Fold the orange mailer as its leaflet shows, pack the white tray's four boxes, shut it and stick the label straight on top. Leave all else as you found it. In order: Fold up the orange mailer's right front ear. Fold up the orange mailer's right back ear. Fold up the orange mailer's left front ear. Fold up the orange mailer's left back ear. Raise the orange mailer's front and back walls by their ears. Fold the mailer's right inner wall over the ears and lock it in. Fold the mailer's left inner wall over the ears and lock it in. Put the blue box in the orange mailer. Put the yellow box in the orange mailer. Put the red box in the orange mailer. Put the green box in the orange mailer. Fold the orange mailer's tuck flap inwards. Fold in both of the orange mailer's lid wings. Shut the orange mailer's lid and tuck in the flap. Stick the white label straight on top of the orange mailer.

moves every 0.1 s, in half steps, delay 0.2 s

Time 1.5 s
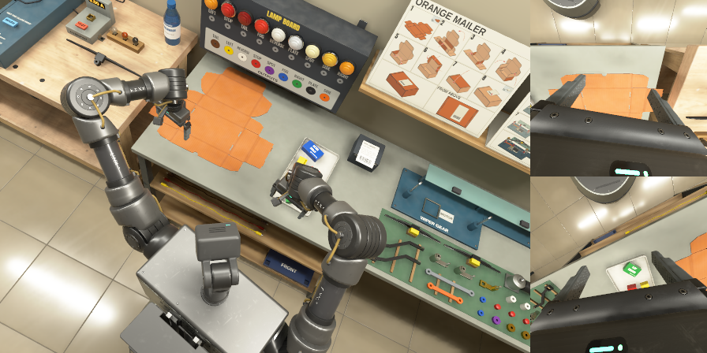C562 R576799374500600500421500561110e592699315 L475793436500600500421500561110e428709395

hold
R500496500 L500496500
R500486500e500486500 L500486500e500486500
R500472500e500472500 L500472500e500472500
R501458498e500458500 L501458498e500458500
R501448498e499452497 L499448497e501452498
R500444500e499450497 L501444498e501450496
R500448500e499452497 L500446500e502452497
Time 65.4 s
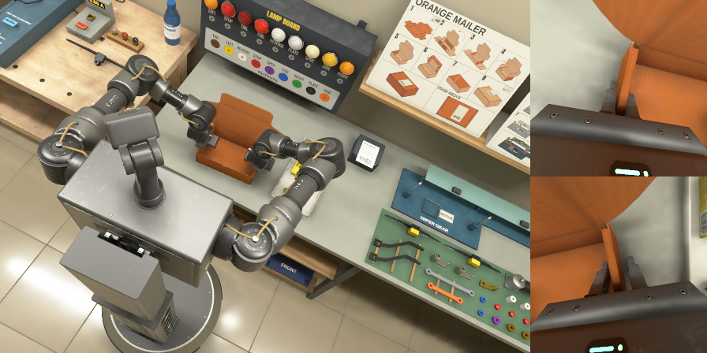C562 R560844438515591539594500465031e595742391 L505844458514591539594501465010e448751454

hold
R501504503503500499520 L499504502503498499531
hold
hold
L502506501
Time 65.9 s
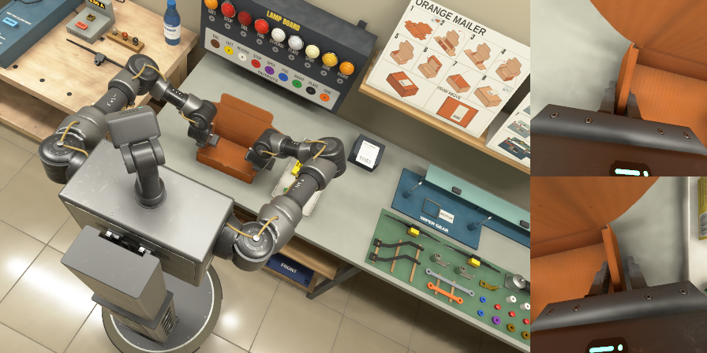C562 R560843439515591540594500465037e595742391 L505844458514591539594501466027e447751454

hold
hold
R500490500 L501492496
R497454491 L499458487
R493418481 L495424478501500498500e511430505
R493402474 L490406475e516398505
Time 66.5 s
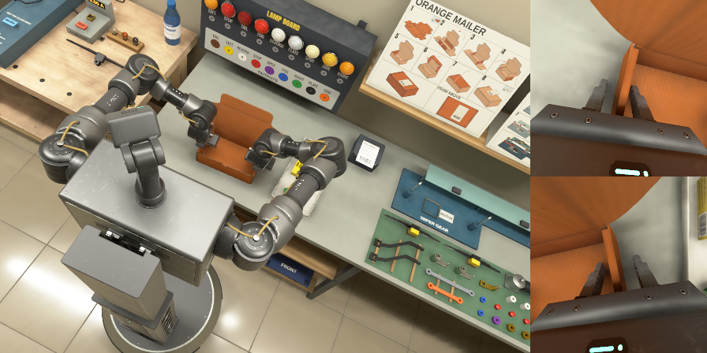C562 R560838438515590540594500465051e596740391 L505839457514591539594500466040e448749454

R505412467500494500500 L484412477493498496500
R531436453498484499500 L477430487481490492500e458420513
R560460449496472499500 L469446499468484486500
R585482448496462499500 L465458506457480481500
R596492463494454501500e603500366 L461462508451476477500e352510524
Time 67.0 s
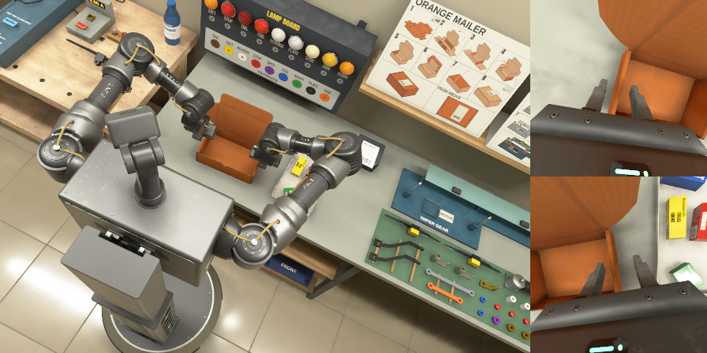C562 R564821429511591541597500475051e606726382 L501822453517594530596492472040e441729457

R592498491496454499500e575502387 L459464511447474475500
R583500526496454499500e543506428 L458464513447474475500
R578504552496454499500e519508467 L458464516447474475500
R580504567496452499500e502502497 L463462516447474475500
R583510574496450499500e488500521 L468464515447474475500
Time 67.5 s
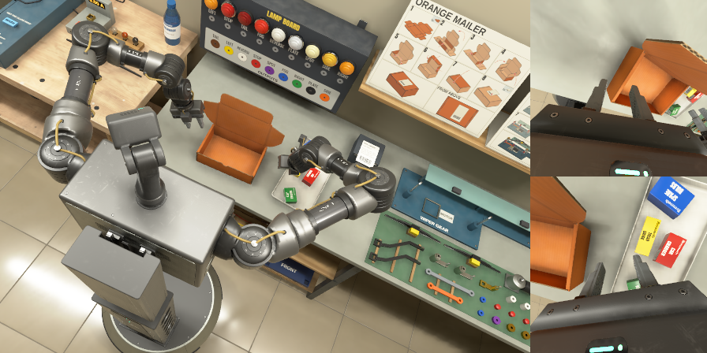C562 R587820429495592538599500513051e622726359 L491812456534594493594466502040e408731460

R585508578496450499500 L474462514447474475500
R584504580496450499500 L483458515447476475500
R581506577496452499500 L490462515449476476500
R572506569496458499500 L500466514454478479500
R564506559496464499500 L506472513462482482500
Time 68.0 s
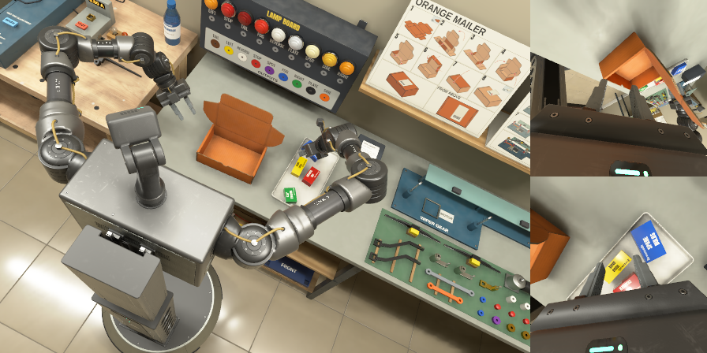C562 R607822448480594529585501553051e615728371 L485802459557574465581457540040e389738456

R550502545498472499500 L511472512460482481500
R527498525501484498500 L519468515455478477500
L528464519451474477500
L537460520449474476500
L543462521449474476500
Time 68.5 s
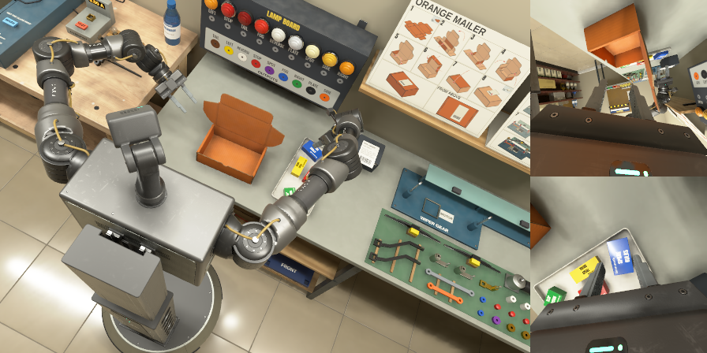C562 R617823457475594522572502570051e602735386 L489794464576547454563465569040e385749454

L547462524447474475500
L546464525447474475500
L544462527448474473500
L535470523457476479500
L520482513477486487500
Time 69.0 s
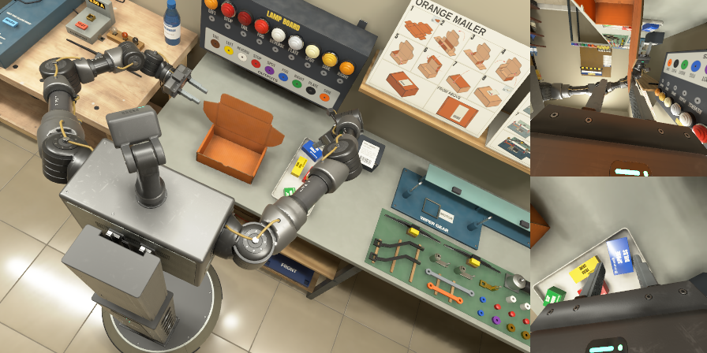C562 R617823457476594523572502569051e603734385 L500785470591509460541491591040e388767450

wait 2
L501500498500500500500
R500500500 L501500498
hold
R500506500500500500512
R501516498
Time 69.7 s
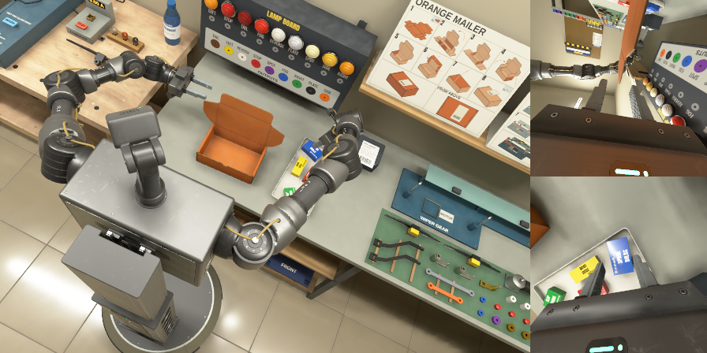C562 R617823457476594523572502569051e603734385 L502783471594500465535499594040e388772448

R503526495500502500500
R503530495e496530502
R503540495500502500500
R501556496
R499568497
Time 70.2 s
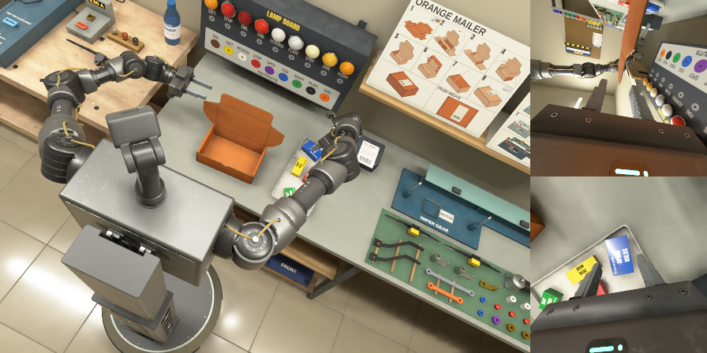C562 R618828456476594523573502569063e602740386 L502783471594500465535499594040e389772448

R498568499
R498552499
R500526500
hold
hold
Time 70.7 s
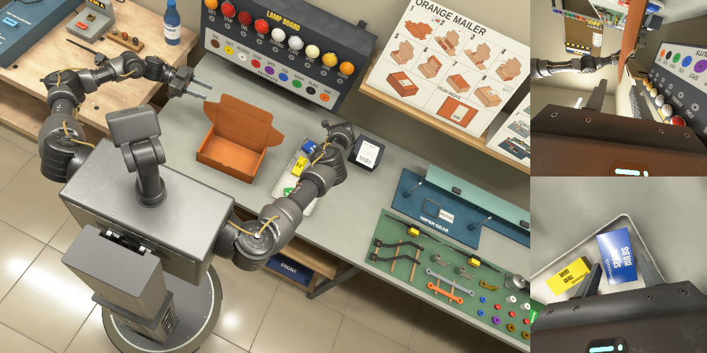C562 R618842456476594523573502568063e597752388 L502783471594500465535499594040e389772448

hold
R500500500
hold
hold
R502500501
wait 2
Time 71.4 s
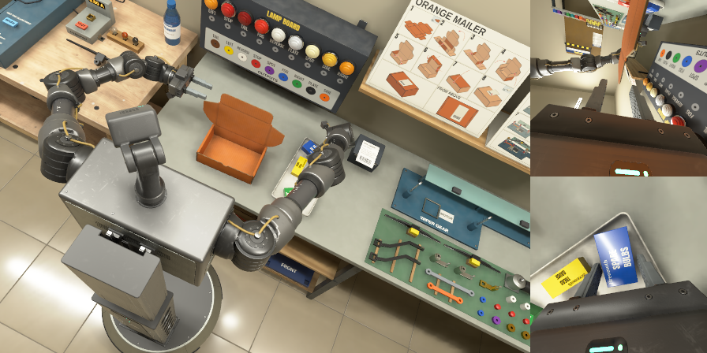C562 R618843456476594523573502568063e597753388 L502783471594500465535499594040e389772448

hold
R499500502500500500496
hold
hold
hold
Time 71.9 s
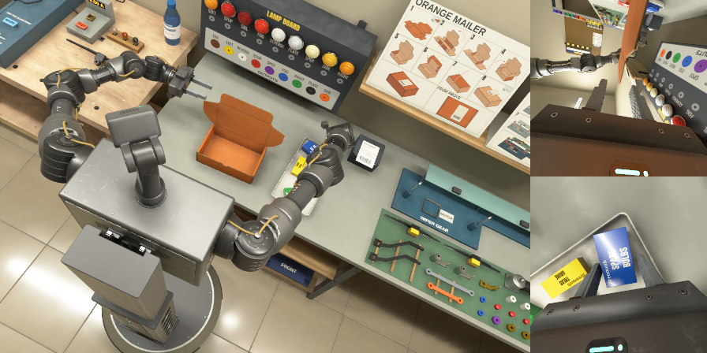C562 R618843456476594523573502568062e596753389 L502783471594500465535499594040e389772448

R501500498500500500496
hold
R500500500500500500496
hold
R498500499500500500496
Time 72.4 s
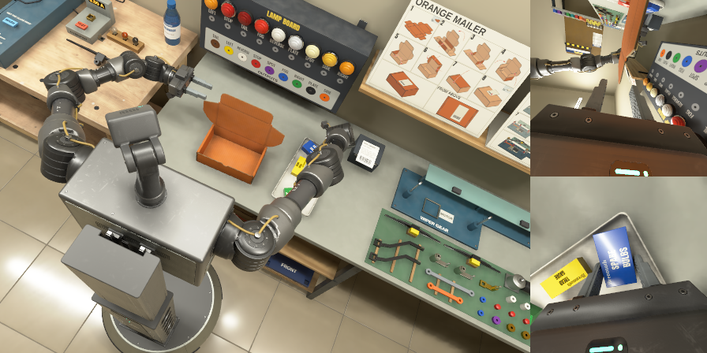C562 R618843456476594523573502568051e596753389 L502783471594500465535499594040e389772448

hold
R500482500500500500496
R502444501
R498414499500502500506
R489408488500508500500
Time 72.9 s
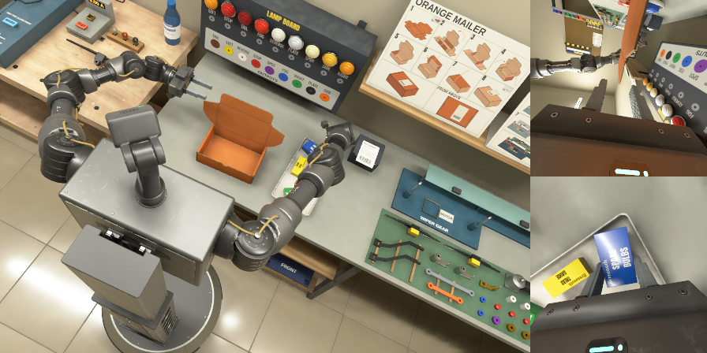C562 R618839456476594523573502568049e598749388 L502783471594500465535499594040e389772448

R468428472499518502500e565430442
R449448454499530502500e576456414
R432466436498542499500e580476402
R418476424498550499500e567488405
R410482419500554500500e550496420
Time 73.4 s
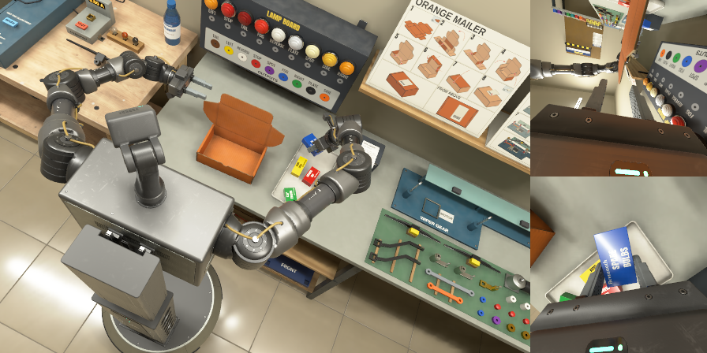C562 R609823448482595527585502552049e615734371 L502783471594500465535499594040e389772448

R405490415500556500500e533500443
R404490420500556500500
R402494428499554502500
R400498441497548501500
R400498463497542501500e460488567
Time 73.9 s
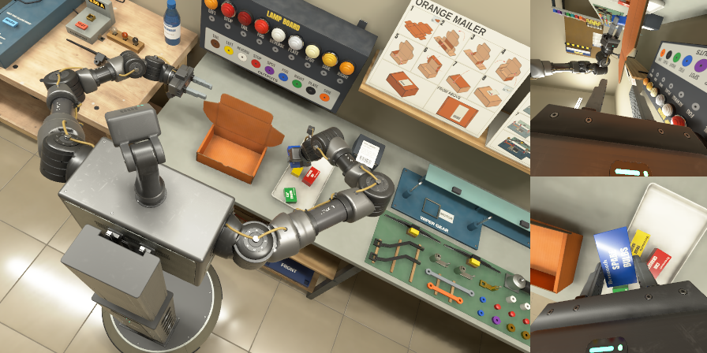C562 R586819428497594533600501507049e622733359 L502783471594500465535499594040e389771448

R400498484498536499500e441480593
R401500501498530499500e426480602
R400500518500526500500e414490604
R400504528499522502500e407496597
R398502535499518502500e395484594
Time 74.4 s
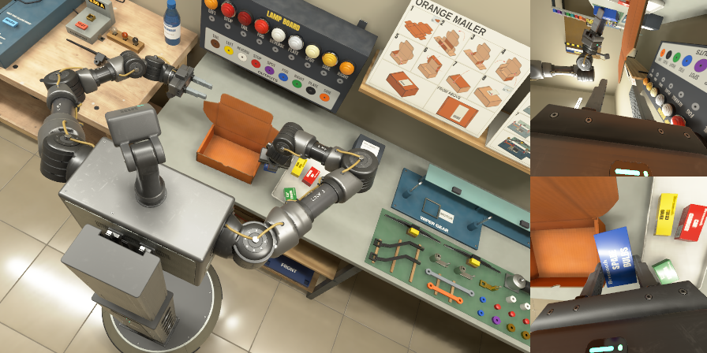C562 R562819425507595531597500478049e608730380 L502783471594500465535499594040e389772448

R398504538498518499500e381468589
R415500535501514498500e394468569
R452500518500508500500e441486535
Re486496507
hold
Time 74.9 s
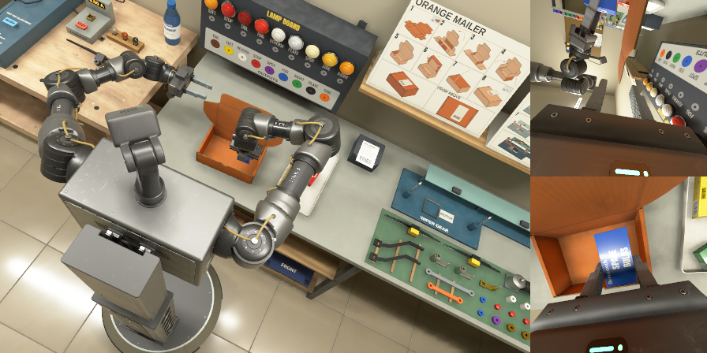C562 R540820434512595530594500465049e584725399 L502783472594500465535499594040e389772448

hold
hold
hold
R497498501
R497498501
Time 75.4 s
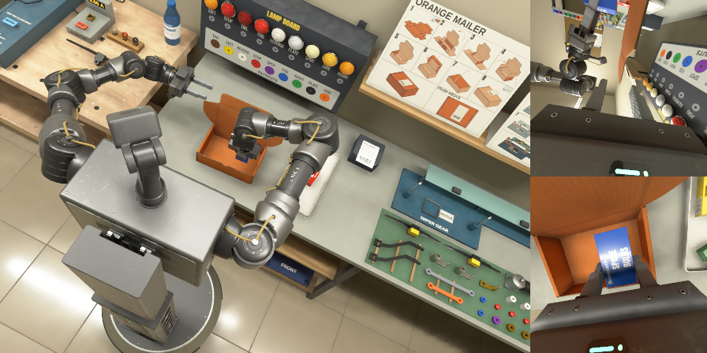C562 R540820433511595530594500465049e584725399 L502783471594500465535499594040e389772448

hold
hold
hold
R498528499
R499556497
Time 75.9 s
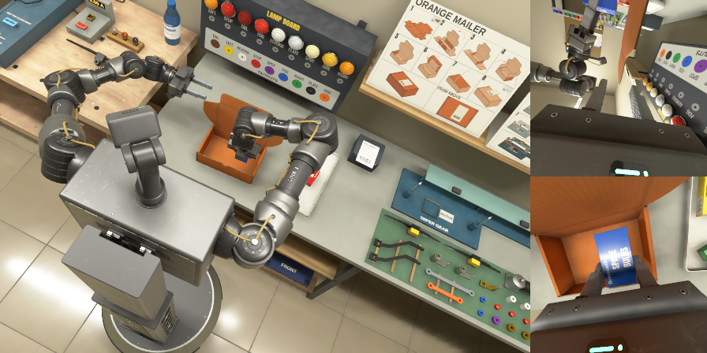C562 R540819434511595530594500465049e584725399 L502783471594500465535499594040e389772448

R501572496
R500566500
R498556499
R497546498
R499538497
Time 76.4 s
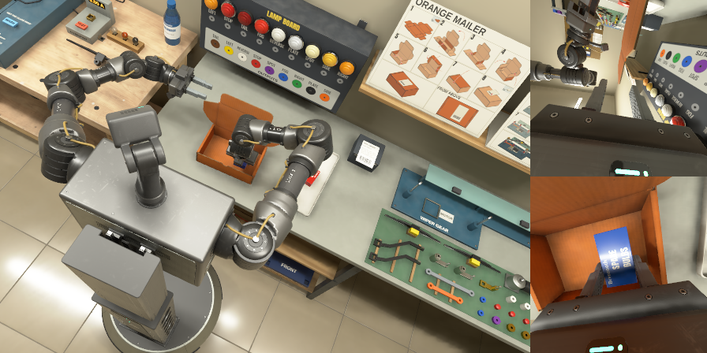C562 R540834433511595529594500465049e583737400 L502783471594500465535499594040e389772448

R501534498
R501522498
R500508500
hold
hold
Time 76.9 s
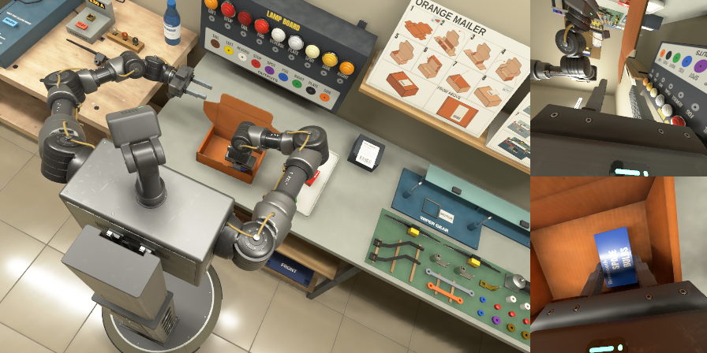C562 R540841433511595530594500465049e583743400 L502783471594500465535499594040e389772448

hold
hold
R503500499
hold
R501498498
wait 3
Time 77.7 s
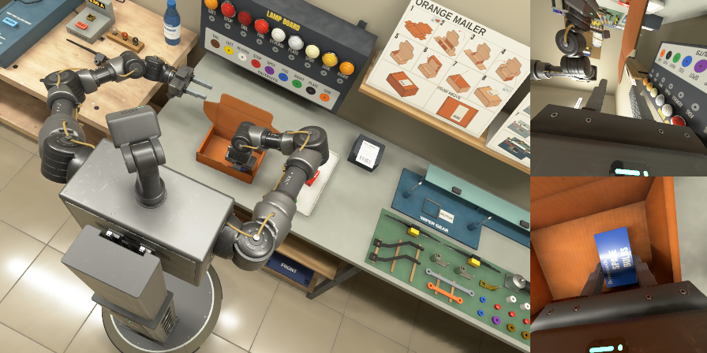C562 R540841433511595530594500465049e583743399 L502783471594500465535499594040e389772448

R500500500500502500511
hold
R501500498500500500500
R501500498
R500480500
R499442502e502448504
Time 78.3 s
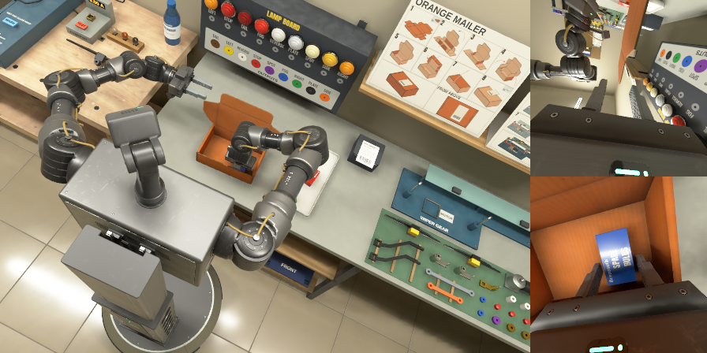C562 R540841433511595530594500465060e583743399 L502783471594500465535499594040e389772448

R504412501
R509406497500498500500
R532426488502490501500
R569454476503480502500
R598478464503472502500
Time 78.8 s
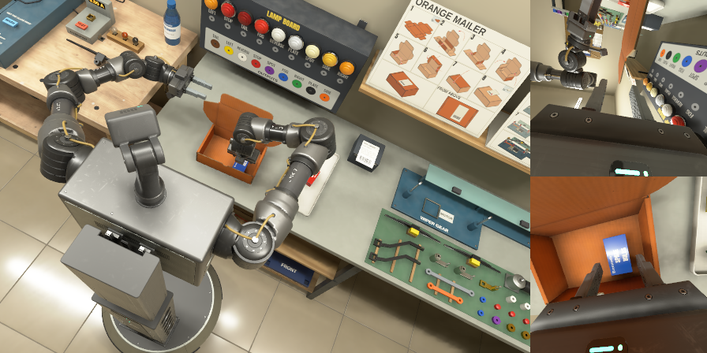C562 R542823432510595531594501467060e587728397 L502783471594500465535499594040e389772448

R614490458505468503500e627496387
R612494464507460504500
R608496475509452504500
R595498491509448504500
R579502504509448504500
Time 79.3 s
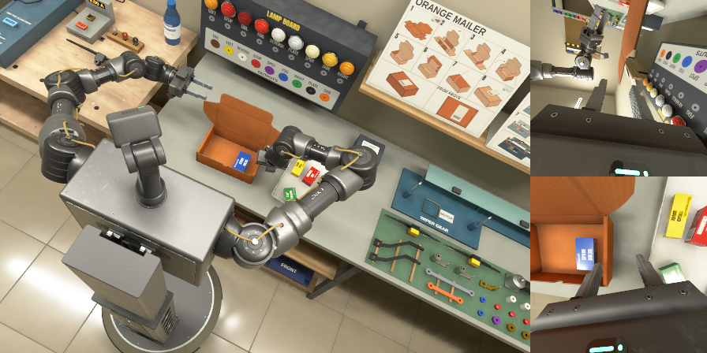C562 R568820424497593536600504497060e617728368 L502783471594500465535499594040e389772448

R564502516509448504500
R554502524509446504500
R552502530509444504500e512500474
R549502535511440505500
R548502539511438505500
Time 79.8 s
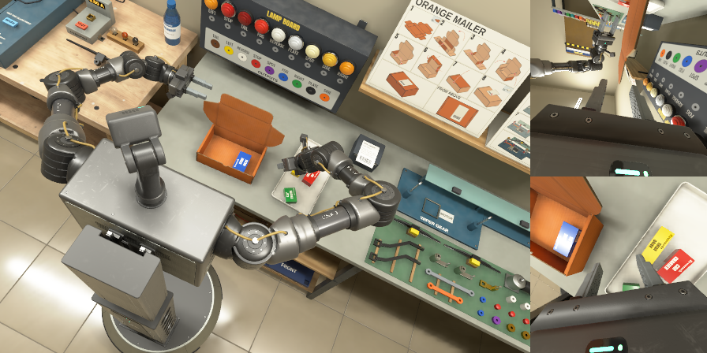C562 R586821428474589537588506547060e626732351 L502783471594500465535499594040e389772448

R548506539511436505500
R548504539511436505500
R547504538511436505500
R537502531509450504500
R519500518503474502500
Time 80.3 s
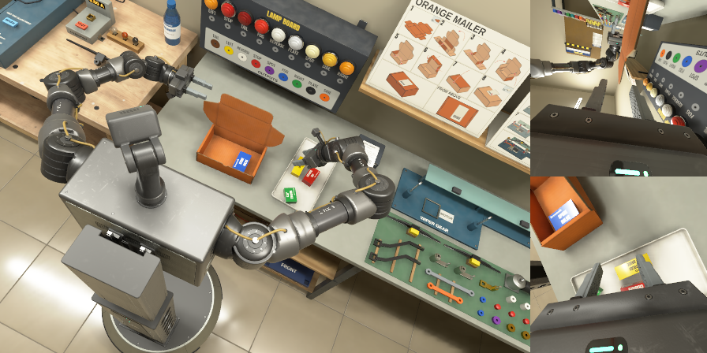C562 R597822437454585526555504584060e621732361 L502783471594500465535499594040e389772448

R505500503500492500500
hold
hold
R500506500500500500540
R500516500500500500540
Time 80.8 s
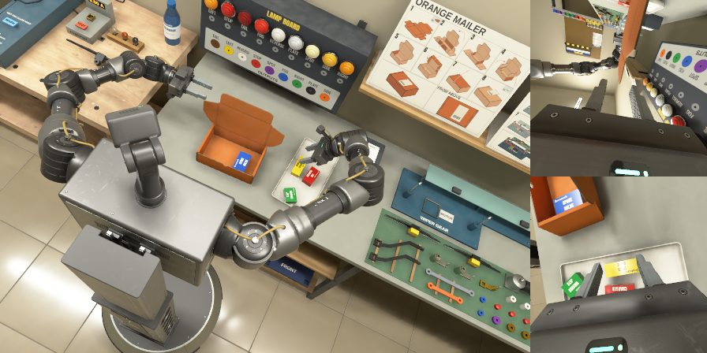C562 R600822439450584522544503590060e618733367 L502783471594500465535499594040e389772448

R499522497500500500539
R501522496
R501520496
R499522497
R499542497500498500500
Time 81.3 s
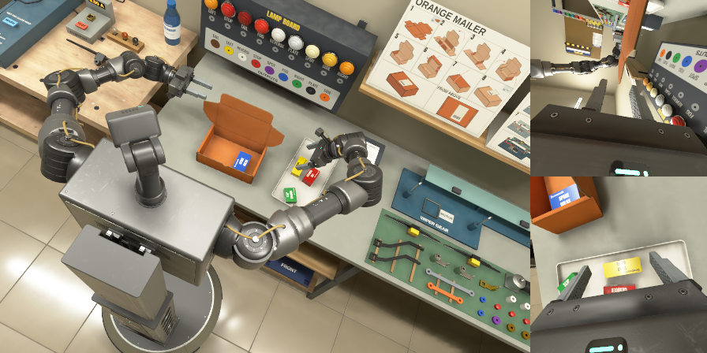C562 R600826438450584522544503590104e618735367 L502783471594500465535499594040e389772448

R500562500
R499570497
R500560500
R499536497
hold
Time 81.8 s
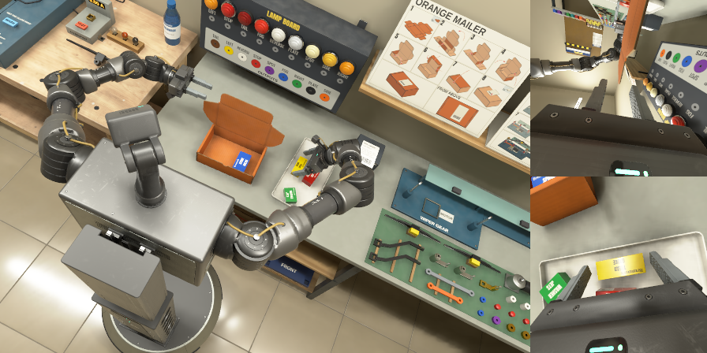C562 R600841438450584521543503590104e615745370 L502783471594500465535499594040e389772448

hold
hold
hold
R502500501500500500496
hold
R500500500500500500496
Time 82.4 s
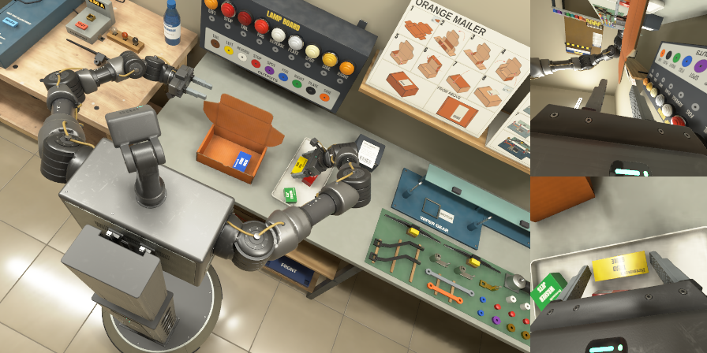C562 R600841438450584521543503590104e615746370 L502783471594500465535499594040e389772448

hold
R498500499500500500496
hold
R500500500500500500496
hold
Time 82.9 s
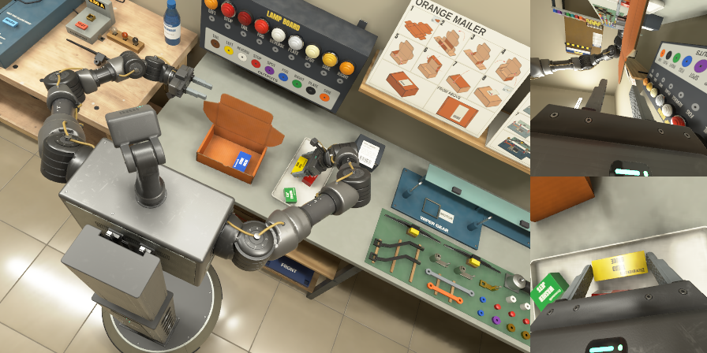C562 R600842438450584521543503590093e615746370 L502783471594500465535499594040e389772448

R500500500500500500496
hold
R500476500500500500496
R499436502
R496408499501508498506
R485408490501520498500
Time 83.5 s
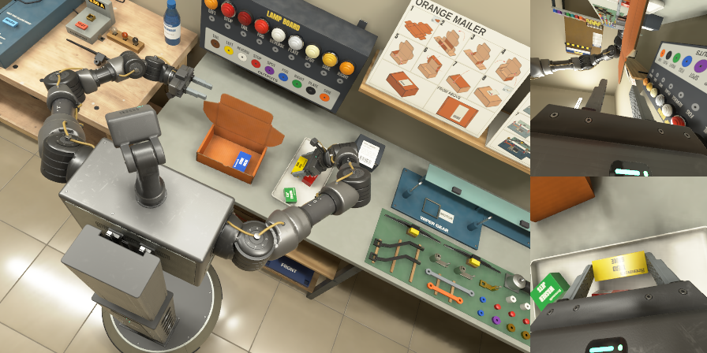C562 R600839438450584521544503590089e616742369 L502783471594500465535499594040e389772448

R474432481500534500500
R469454477499542502500
R464474471499550502500
R459484468500558500500e529498431
R452488464499564497500
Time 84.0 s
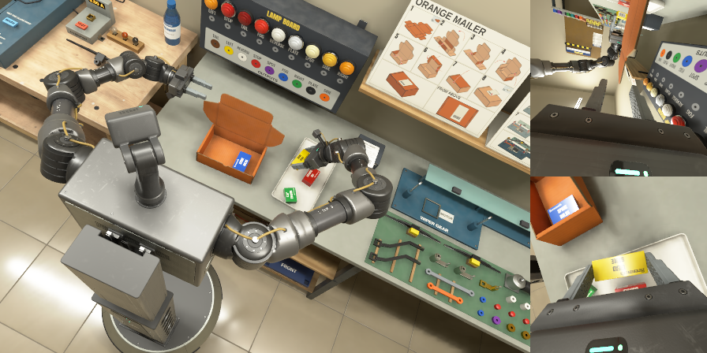C562 R595822435458584533564502577089e625734353 L502783471594500465535499594040e389772448

R450488462498566499500
R449492464498564499500
R448496470500560500500
R446496481500554500500
R440496489498550499500
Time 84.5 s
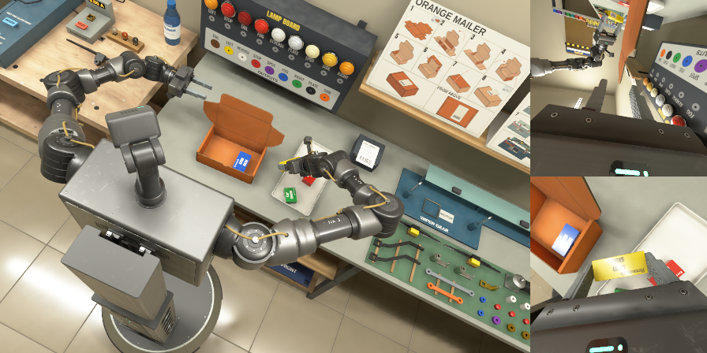C562 R582819425484585550596502527089e628735345 L502783471594500465535499594040e389772448

R431496502498546499500e451478611
R420498516499544497500
R411500533499536497500
R404500544498528499500
R401500555500522500500
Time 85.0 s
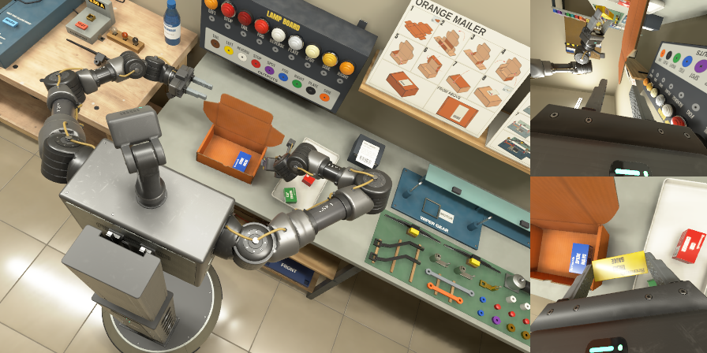C562 R566818426503585552600501492089e614731373 L502783471594500465535499594040e389772448

R401502559500520500500
R401504559500518500500e367492596
R401502559500516500500
R400502561500516500500
R399502558500516500500e363490555
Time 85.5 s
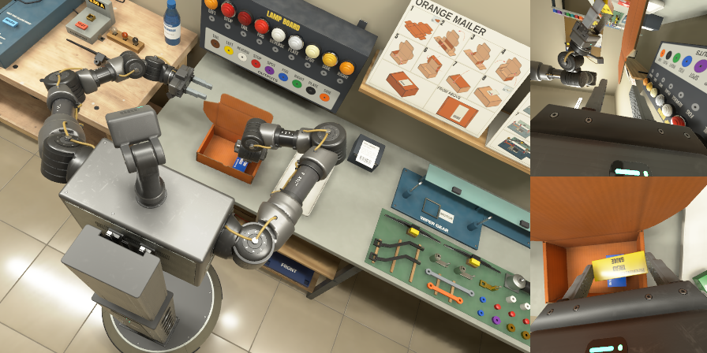C562 R542819440513585551597501474089e582728400 L502783471594500465535499594040e389772448

R421500546500512500500e389482537
R457498525e435484519
R489500505500502500500e486498503
hold
hold
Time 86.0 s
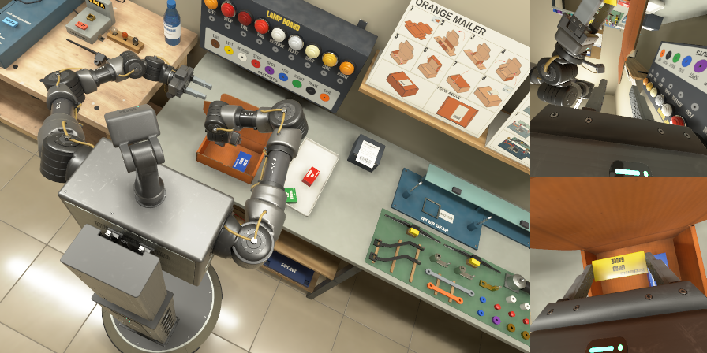C562 R523819451518585549594500465089e561726408 L502783471594500465535499594040e389772448

hold
hold
R497500501
hold
R500500500
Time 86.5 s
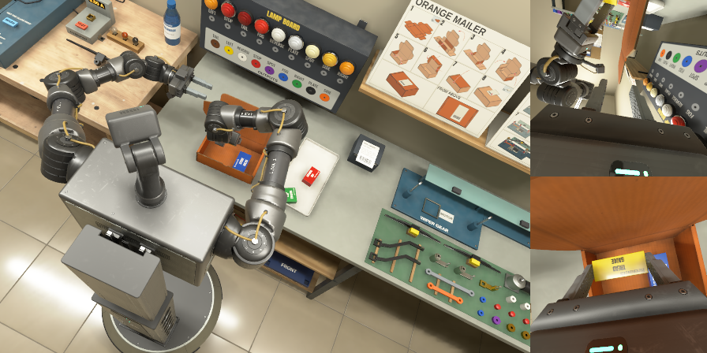C562 R524819451518585549594500465089e561727408 L502783471594500465535499594040e389772448

hold
hold
R503526509
R508552520
R511570527
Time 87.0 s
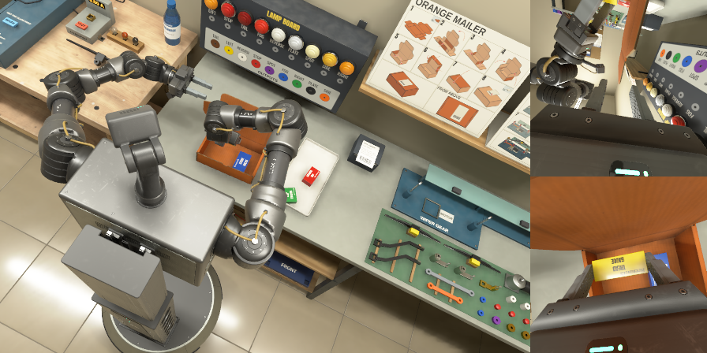C562 R523819451518585549594500465089e561728408 L502783471594500465535499594040e389772448

R510568525
R506558516
R503546507
R502540501
R501536498
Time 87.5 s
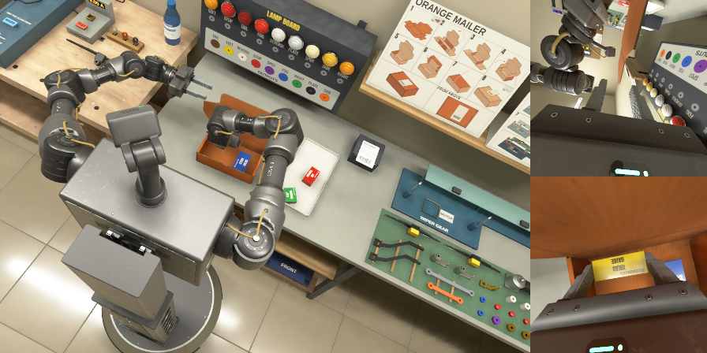C562 R526836457519585549594500465089e560740408 L502783471594500465535499594040e389772448

R501524498
hold
hold
hold
hold
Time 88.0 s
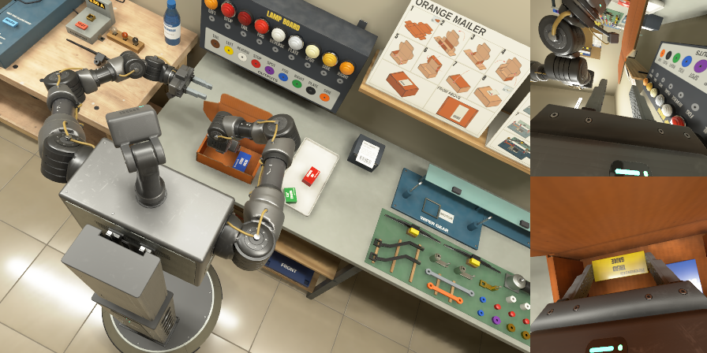C562 R526841457518585549594500465089e560744408 L502783471594500465535499594040e389772448

hold
R503498499
hold
hold
hold
R500500500500500500511
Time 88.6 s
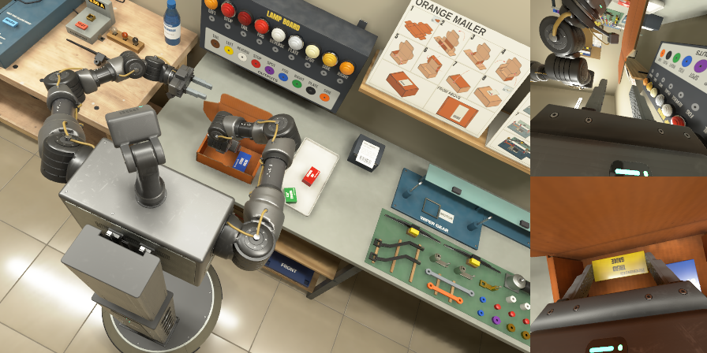C562 R526841456518585549594500465089e560744408 L502783471594500465535499594040e389772448

hold
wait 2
R499494497
R496462488e498464503
R494426479
R496408473
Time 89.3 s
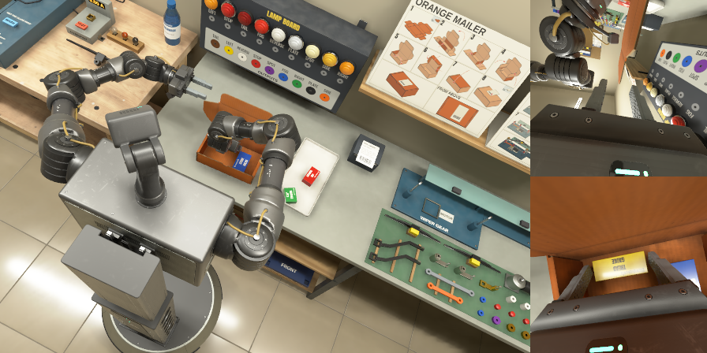C562 R526840456518585549594500465100e560742408 L502783471594500465535499594040e389772448

R508414467500502500500
R540440454497502501500
R575466444496504502500
R602488436494504501500
R613496431494504501500e611482449
